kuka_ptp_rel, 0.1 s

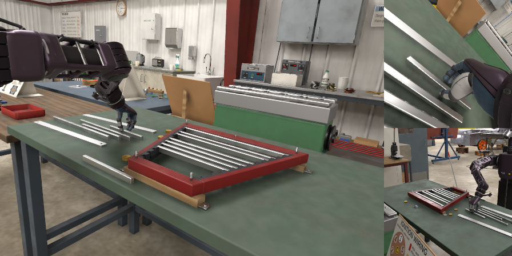R joints 91 8 -119 60 65 -56 85, 658 -29 27, 0 0 -100, 96 -27 0, 22, tips 12 22 104, 19 57 105, 5 56 105, -8 34 55, -18 33 50. Torso joints 653. Base. Camera -213 -643 335, 90 34 -27, 37 -93 7

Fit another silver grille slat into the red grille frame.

PTP_REL {A1 -0.39, A2 0.04, A3 0.45, A4 -0.15, A5 -0.47, A6 -0.14, A7 -0.09}
GRIP(21.9)
